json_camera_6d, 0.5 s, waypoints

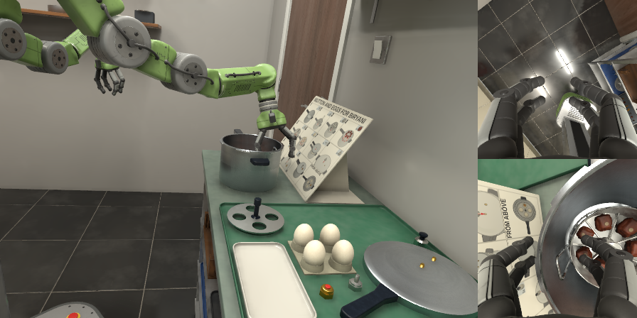R 125 -9 1014, 18 98 7, -98 18 3, 74, tips 18 -45 146, 18 45 146, -18 45 147, -18 -45 146. L -537 -292 1323, -2 86 50, 91 23 -36, 40, tips 18 28 147, 18 -28 146, -18 -28 146, -18 28 146. Base. Camera 409, 10 -94 -33
{"right": {"position": [0.125, -0.009, 1.014], "rotation": [-0.016, 0.072, -0.997, -0.983, 0.183, 0.029], "gripper": 0.074, "thumb": [0.018, -0.045, 0.146], "index": [0.018, 0.045, 0.146], "middle": [-0.018, 0.045, 0.147], "ring": [-0.018, -0.045, 0.146]}, "left": {"position": [-0.537, -0.292, 1.323], "rotation": [0.422, -0.451, 0.786, 0.907, 0.225, -0.357], "gripper": 0.040, "thumb": [0.018, 0.028, 0.147], "index": [0.018, -0.028, 0.146], "middle": [-0.018, -0.028, 0.146], "ring": [-0.018, 0.028, 0.146]}, "base": [0.000, 0.000, 0.000]}

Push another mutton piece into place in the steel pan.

{"right": {"position": [0.123, 0.003, 0.984], "rotation": [-0.347, 0.086, -0.934, -0.937, 0.013, 0.350], "gripper": 0.074, "thumb": [0.018, -0.045, 0.146], "index": [0.018, 0.045, 0.146], "middle": [-0.018, 0.046, 0.147], "ring": [-0.018, -0.044, 0.146]}, "left": {"position": [-0.537, -0.292, 1.323], "rotation": [0.422, -0.451, 0.787, 0.906, 0.227, -0.356], "gripper": 0.040, "thumb": [0.018, 0.028, 0.147], "index": [0.018, -0.028, 0.147], "middle": [-0.018, -0.028, 0.147], "ring": [-0.018, 0.028, 0.147]}, "base": [0.000, 0.000, 0.000]}
